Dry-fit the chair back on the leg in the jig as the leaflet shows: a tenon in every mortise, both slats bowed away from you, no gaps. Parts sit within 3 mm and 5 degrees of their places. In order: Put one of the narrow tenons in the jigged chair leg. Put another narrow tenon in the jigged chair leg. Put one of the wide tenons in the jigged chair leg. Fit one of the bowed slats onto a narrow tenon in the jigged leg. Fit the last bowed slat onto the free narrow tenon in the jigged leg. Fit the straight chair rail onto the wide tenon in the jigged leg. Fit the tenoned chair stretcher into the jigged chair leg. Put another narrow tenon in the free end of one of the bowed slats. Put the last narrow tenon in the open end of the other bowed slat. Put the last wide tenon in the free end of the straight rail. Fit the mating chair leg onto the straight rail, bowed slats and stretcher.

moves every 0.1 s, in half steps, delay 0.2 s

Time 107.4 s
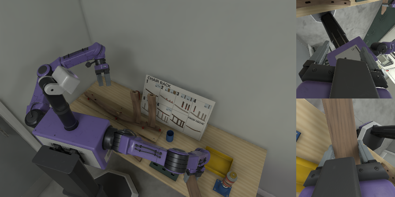C549 R554813353475592471406469483065e524699334 L429718463513578439563446444090e343696471

R390452567453578534500 L592530491502528480500
R390454567446574537500e522530531 L591530488501526482500e595528481
R390454567440570537500 L584536482501522484500
R392456567433566537500 L574538479501516488500
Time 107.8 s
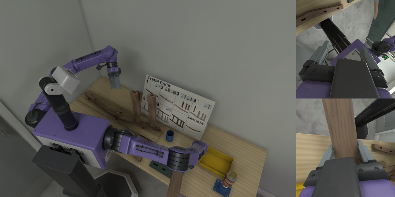C549 R533804366440574470422453542065e527703338 L447724461510576436542439433090e364701470

R394458568429558536500 L550536479502508492500
R396458568427552538500 L526528480
R395458570425546539500 L508520486
R392458573422540540500 L501512490501500498500
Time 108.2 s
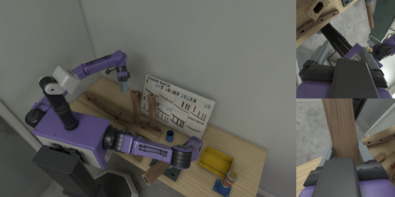C549 R517798376418550472451463579065e530708342 L457729458509576436534437430090e373705467

R391460575418534539500
R393460576418528541500
R395460576420520542500
R395460576422514542500
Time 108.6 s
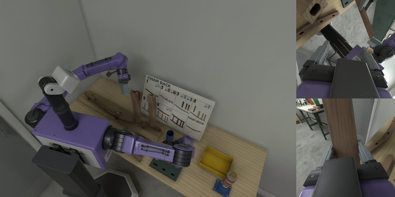C549 R499791388404517478477498597065e533717348 L458731456510576436533437430090e373706468

R392462580423508543500
R389462583423504543500e496574545
R392464582430498541500e492574543
R400466574442496538500e488570536
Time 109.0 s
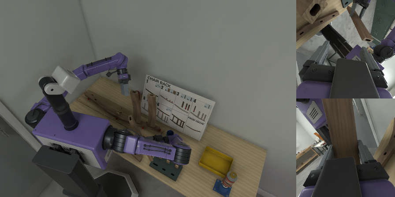C549 R479784404403480488480543588065e533730357 L458731456510576436533437430090e373706468

R423474559456496529500e488554534
R444480542471498521500
R468488524485498510500
hold
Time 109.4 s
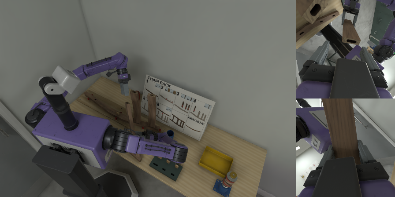C549 R465779415408460494468562572065e532740363 L458731456510576436533437430090e373706468

R493498502
hold
hold
L499514487
R498498499501500502500 L503528474e490526506
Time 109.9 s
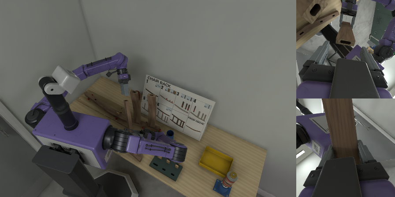C549 R463779416409459495467564570065e531741363 L458731456510576436533437430090e373706468

L503536468499500498500
L504534470
L503530474
L503528476
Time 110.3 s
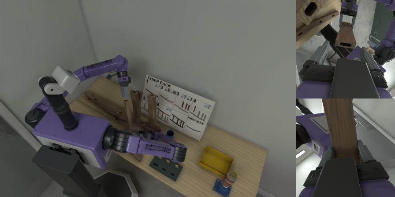C549 R463779416410458495466563570065e531741364 L458736452510576436533436430090e372711469

L502526478
L502524478
L502516486
L500508492
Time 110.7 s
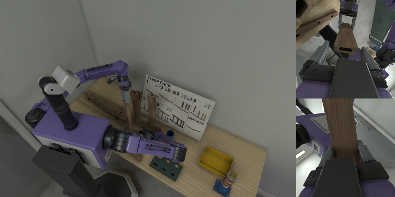C549 R463779416410458495466563570065e531741364 L459740449511576436533436430090e371713469

hold
hold
hold
L500500500500500500460
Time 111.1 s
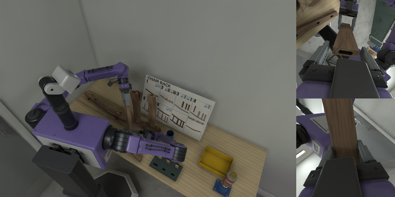C549 R463779416410458495466563570065e531741364 L459742447511576436533436430090e371714470

L500500500500500500460
L500500500500500500460
L498500499500500500490
L498500499500500500490
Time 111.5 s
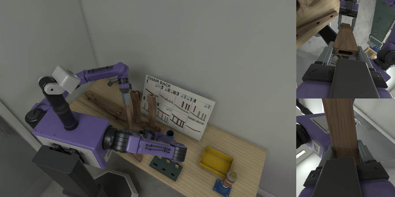C549 R463779416409458495466563570065e531741364 L459742447511576436533436430066e371714469

L498500499500500500490
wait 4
R500500500500500500526
hold
hold
hold
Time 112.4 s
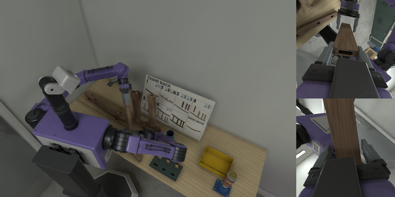C549 R463779416409458495466564570091e531741364 L459743447511577437533437430066e371714470

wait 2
R515506500
R541518501
R562528503
R571532506
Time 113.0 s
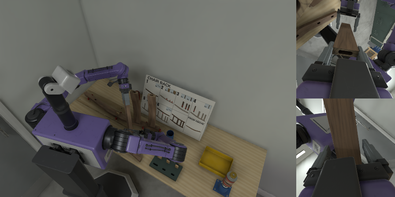C549 R465780416409458495466563570091e531741364 L459743447511576436533437430066e371714470

R559528504501500496500 L499496502
R539518501503500490500 L496494507500500500500
R528512497504500478497 L489488516502500501500
R528512496504502464507 L484482527506500502500
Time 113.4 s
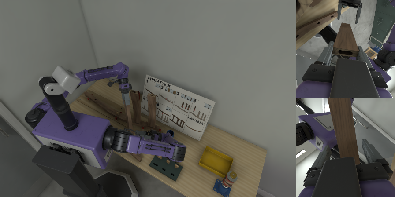C549 R475785417409459495467564570091e531743365 L459743447511576436533437430066e371714470

R532520497506502450495 L478474542510500501500
R536530498509502440500 L472466556514498502500e487470503
R537540502510500434496 L466460569518498503500e483466501
R536544506509500432500 L462456576521496506500e482460499
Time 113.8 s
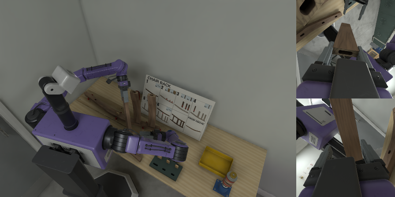C549 R481788416401485495486568572083e533735362 L456739454509581442534442425066e369709470

R533548509509500430494 L461456578524490509500e480452496
R531550509509500430500 L459460580526482511500e482450497
R531550509509498430495 L461464580525476515500e481454493
R531548509509498430500 L460466582525470515500e483458493
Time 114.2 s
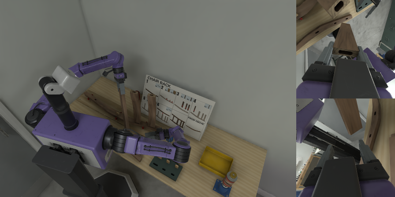C549 R487796417404526495513564576073e534727357 L449732467507589455540456420066e366701469

R530548511509498432495 L459470586527468516500
R532546511509498432500 L458474588527466516500
R534544512509496432495 L458480588527464514500
R535546510508496429500 L458486588525462513500
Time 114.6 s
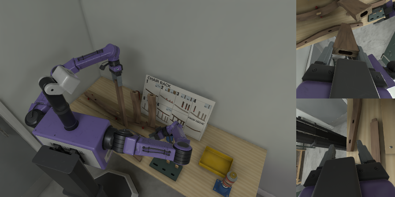C549 R492804418419558495533552579063e534723353 L443728480505595470556472422066e364696468

R535546510508496429500 L459500586526462511500e483490501
R535546510507496431500 L463522581524464509500
R535548510507496431500 L468546568523466508500
R535552510505496431500 L476566547519470505500
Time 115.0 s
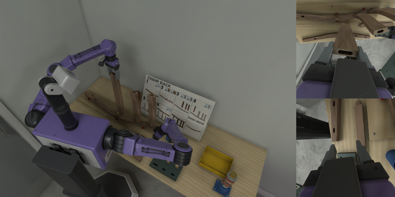C549 R498812420450586497548531582058e533720351 L436726496502599487574489434066e362691467

R531554509506496435500 L486568527515478504500
R525556507505496445500 L493556510e487524511
R515552504503496459500 L498536501e496520507
R508542500 L501520498499498502500e499516504
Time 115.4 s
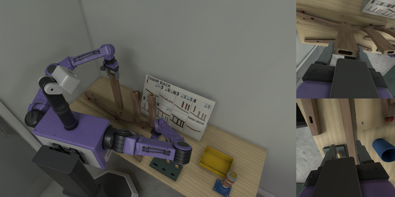C549 R504821422487599499554508584058e534722354 L432737504501600500584499446066e357693469

R504526499501500490500 L501510498e499508502
Le499506502
R499504498 L499500498
hold
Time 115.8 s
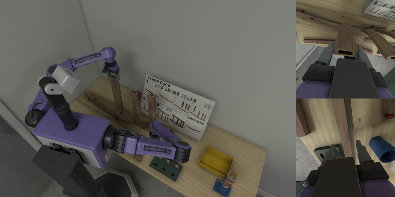C549 R505828422500600500554500584058e534728358 L432741504500600500585500447066e356697470

hold
hold
L494500490
L490504478
L485508471
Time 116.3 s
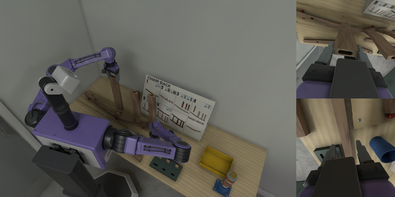C549 R505828422500600500554500584058e534728358 L432741504500600500585500447066e356697471

L482508468
L482508468
L483508470
L490504478
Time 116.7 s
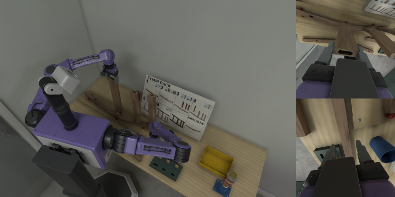C549 R505828422500600500554500584058e534728358 L430743500500600500585500447066e352696471

hold
hold
hold
hold
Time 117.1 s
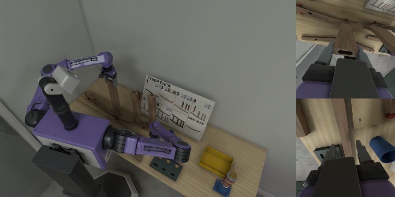C549 R505828422500600500554500584058e534728358 L428744496500600500585500447066e348696471

L500498500
hold
L500500500
L500504500
L500508500
L500510500
L498510499
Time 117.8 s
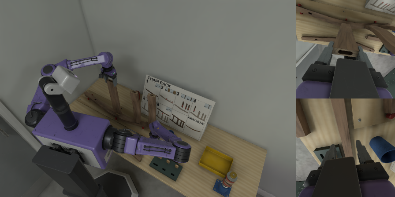C549 R505828422500600500554500584058e534728358 L428744496500600500585500447066e349696471

L498510499
L500510500
L500510500
L501510498
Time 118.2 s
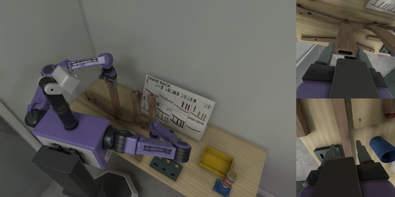C549 R505828422500600500554500584058e534728358 L428747496500600500585500447066e348697472

L501510498
L498510499
L498510499
L498510499
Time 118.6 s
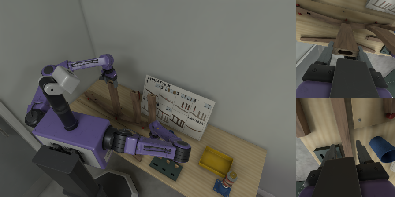C549 R505828422500600500554500584058e534728358 L428749496500600500585500447066e348698472

L500510500e497516503
L500510500e497516503
L501510498e501510502
L500512500
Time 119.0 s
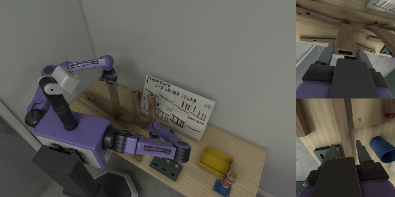C549 R505828422500600500554500584058e534728358 L428751496500600500585500447066e348700472

L500498500
hold
hold
hold
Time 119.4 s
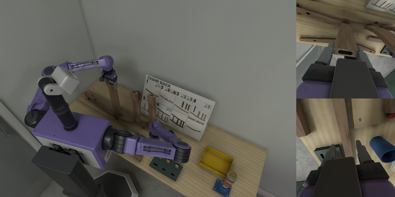C549 R505828422500600500554500584058e534728358 L428751496500600500585500447066e348699472

hold
hold
R501524498
R501546498 L502500501500500500522
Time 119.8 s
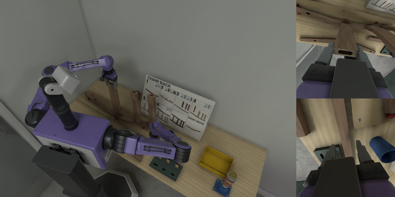C549 R505828422500600500554500584058e534728358 L428751496500600500585500447066e348699472

R499558498
R499552498
R501546498
R500544500 L498496499
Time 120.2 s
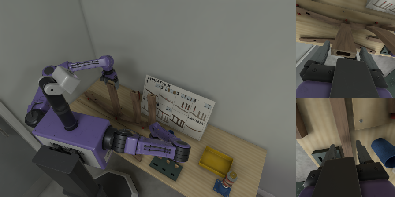C549 R505835422500600500554500584058e534732360 L429751496500600500585500447088e348699472

R500542500 L498478499
R498540499 L500456500
R500526500500500500500 L500440500e504474493
L500440500
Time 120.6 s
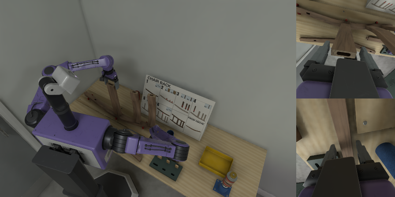C549 R505843422500600500554500584058e533736363 L428749496500600500585500447088e348697472

R501504498 L500458500
hold
hold
R500500500500500500460
